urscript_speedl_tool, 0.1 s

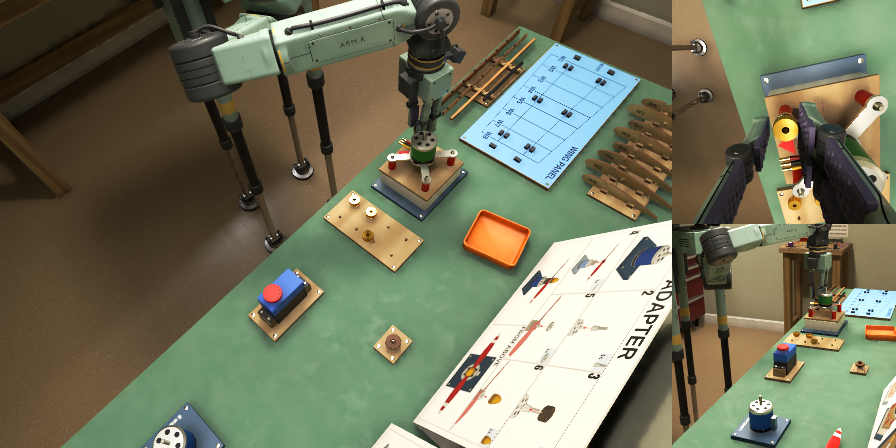R 112 681 648, 0 100 0, 57 0 -82, 25. Camera 1648, -7 85 53, 100 8 0

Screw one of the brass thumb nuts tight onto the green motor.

speedl(in_tool([0.000, 0.000, 0.000, -0.01, 0.00, -2.20]), a=5)
rq_move(180)
